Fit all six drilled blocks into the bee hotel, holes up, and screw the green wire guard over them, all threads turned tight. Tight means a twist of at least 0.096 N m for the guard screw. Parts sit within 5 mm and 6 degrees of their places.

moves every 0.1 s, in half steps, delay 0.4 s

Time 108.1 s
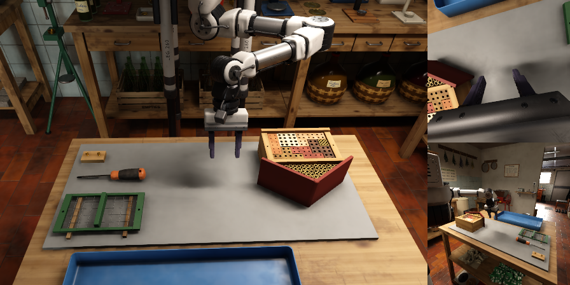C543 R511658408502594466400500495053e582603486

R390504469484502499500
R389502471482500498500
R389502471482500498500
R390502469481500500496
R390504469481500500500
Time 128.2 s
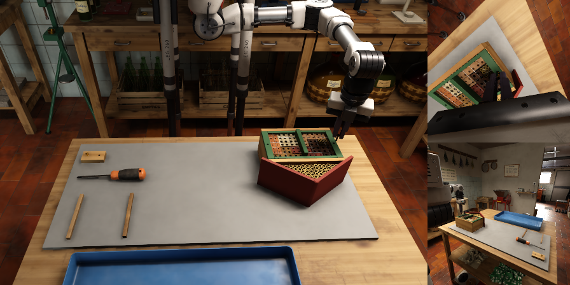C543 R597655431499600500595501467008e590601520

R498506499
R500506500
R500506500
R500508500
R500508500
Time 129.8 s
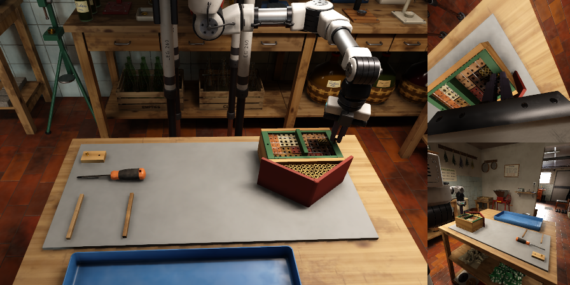C543 R597659431500600501595501468008e590603520

R498500499504500499500
hold
R500500500500500500500
hold
hold
R500500500497500501500
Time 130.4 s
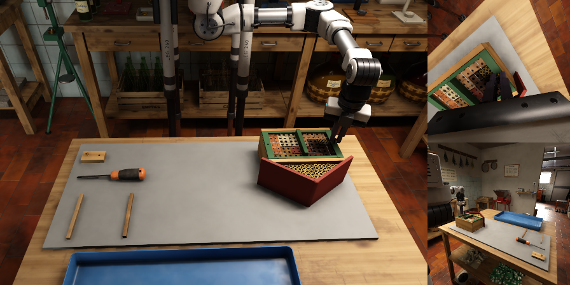C543 R597659431500600504595501468008e590602518

hold
R500500500497500501500
hold
hold
R500504500
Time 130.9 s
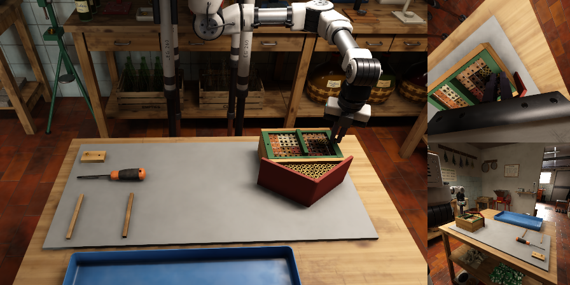C543 R597659431500600503595502468008e590603519

R502506501
R502506501
hold
R500500500
hold
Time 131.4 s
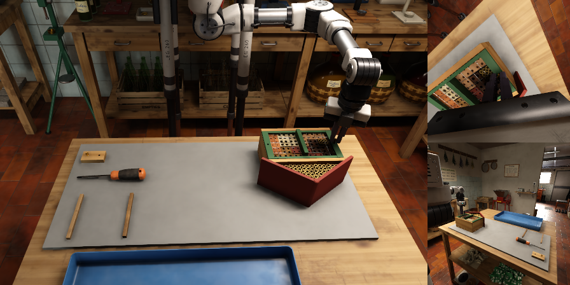C543 R597659431499600502595502468008e590603519

hold
R500502500
R500504500500506500500
R500504500499544502500
R500504500499588502500
R500504500497612503500
R500504500497618503500
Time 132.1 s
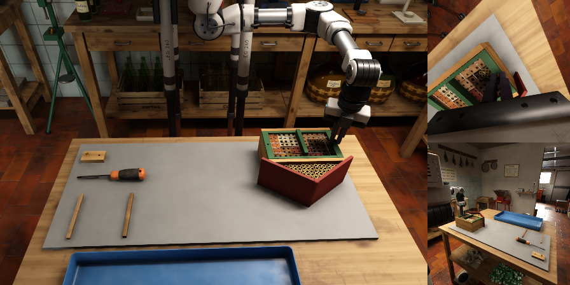C543 R597660431499600502595502467008e590603519

R500504500499618504500
R500504500499620502500
R500504500499618504500e501512498
R500504500499618504500
R501504498499618504500
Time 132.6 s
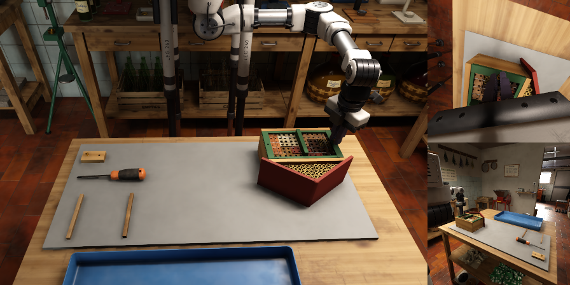C543 R597660431499600501543502410008e590604520

R501504498497620503500
R501504498497618503500
R501504498497618503500
R500504500499618504500
R500504500499620504500e501512498
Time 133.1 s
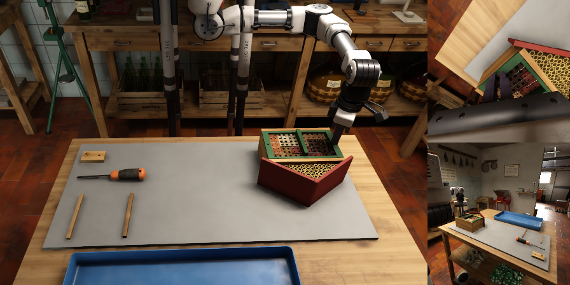C543 R597660431499600502445501417008e591606519

R501504498499618504500
R501504498497618503500
R501504498497618503500
R500504500497618503500
R500504500499618502500
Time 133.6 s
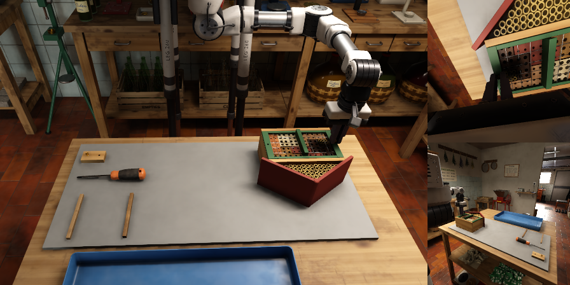C543 R597660431499600502400499505008e591607519

R500504500499620502500
R500504500499620504500e501512498
R500504500499618504500
R500504500499618504500
R500504500499618502500
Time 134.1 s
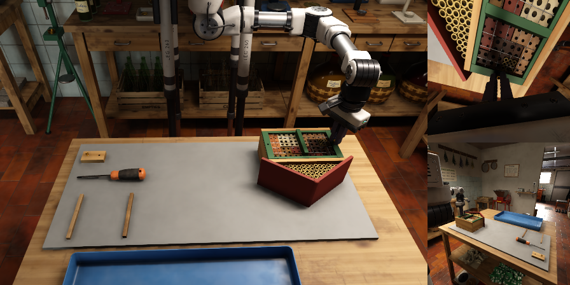C543 R597660431499600502452498588008e591608520

R500504500499618504500
R500504500499618504500
R500504500499618504500e500508500
R500504500499610502510
R500504500499572502508
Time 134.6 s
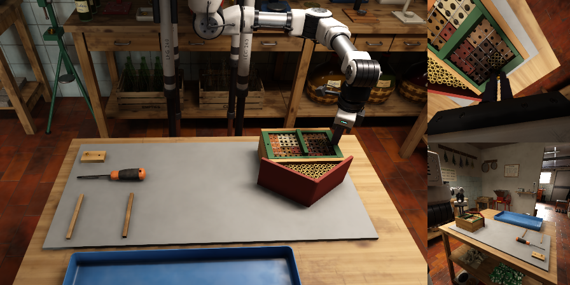C543 R597660431499600502551499586008e591609519

R500504500500530500500
R500504500500506500500
hold
hold
hold
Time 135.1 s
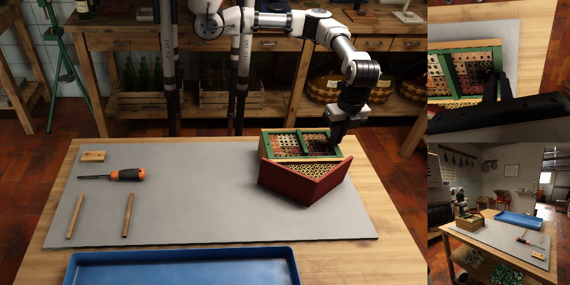C543 R597661431499600502598501521008e591609519

R500500500498500499500
R500500500496500499500
hold
hold
hold
R500500500501454498500
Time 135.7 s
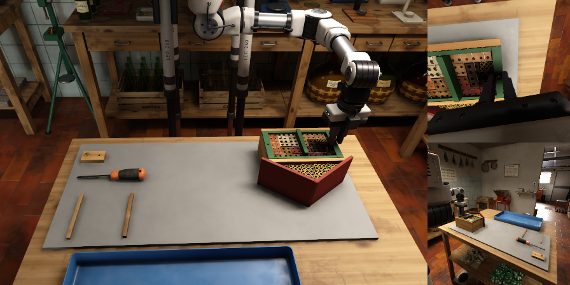C543 R597661431499600502598500520016e591610519

R500500500501408498500
R500500500501382498500
R500500500498382499500
R500500500498382499500e501508503
R500500500500380500500
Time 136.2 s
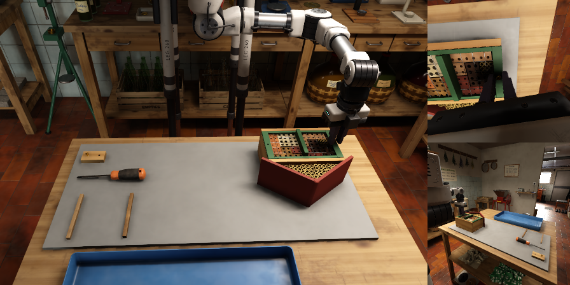C543 R597661431500600501595500530016e591610520

R499500497500380500500
R500500500501382498500
R500500500501382498500
R500500500500380500500
R500500500500380500500
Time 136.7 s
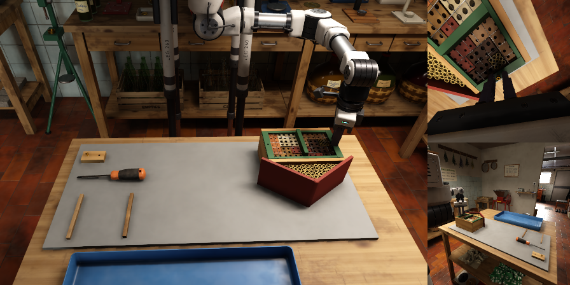C543 R597661431500600500523500597016e591610520

R500500500500382500500
R500498500501382498500
R500498500501380498500e500502500
R500500500501380498500
R500500500498382499500
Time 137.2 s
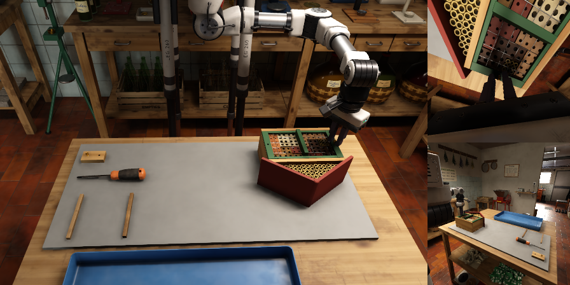C543 R597661431500600500428500569016e591609520

R500500500498382499500
R500500500500382500500
R500500500501380498500
R500500500501380498500e500498500
R500500500501380498500
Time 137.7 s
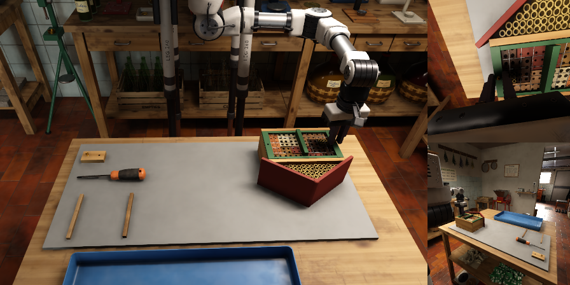C543 R597661431500600500404500473016e591609520

R500500500500382500500
R500500500500382500500
R500500500500382500500e500502500
R500500500501380498500
R500500500501380498500
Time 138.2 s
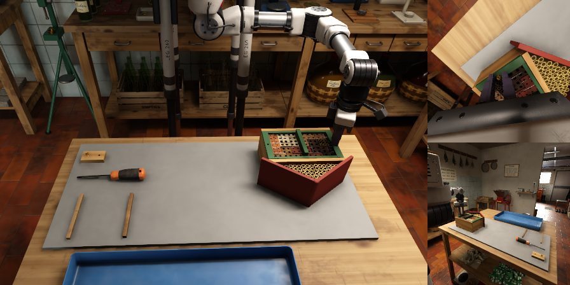C543 R597661431500600500475500403016e591608521

R500500500500382500500
R500500500500390500500
R502500501500428500500
R500500500500470500500
R500500500500494500500
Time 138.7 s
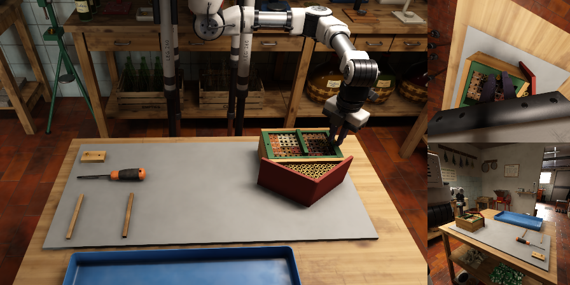C543 R597661431501600500571500430016e591608520

R500500500500500500484
hold
hold
hold
hold
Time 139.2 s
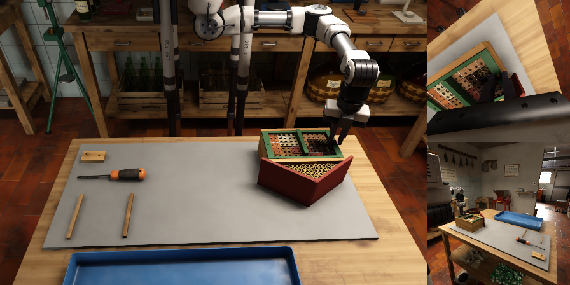C543 R597661431500600500597500475016e591607520

hold
R500500500500506500500
R500500500500546500500
R500500500500590500500e500506500
R500500500500614500500
R500500500500618500500
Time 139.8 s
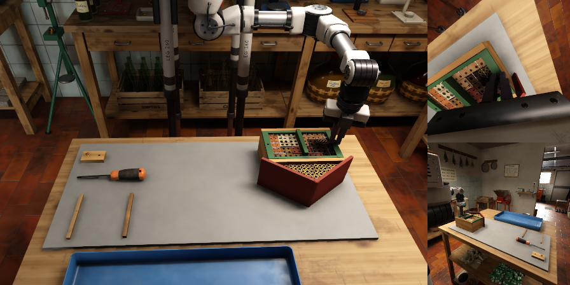C543 R597661431500600500597500475008e591607520

R500500500499618502500
R500500500499618502500
R500500500499620502500
R500500500500620500500
R500500500500620500500e501510498
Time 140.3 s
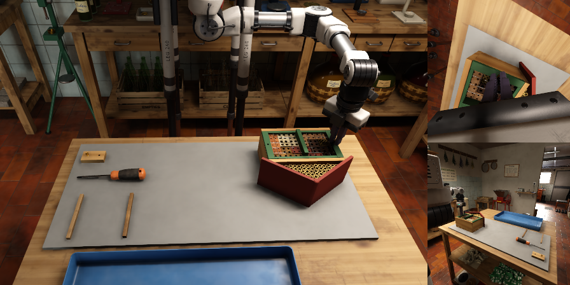C543 R597661431501600500557500418008e591608520

R500500500500620500500
R500500500499620502500
R500500500499618502500
R500500500500618500500
R500500500500618500500
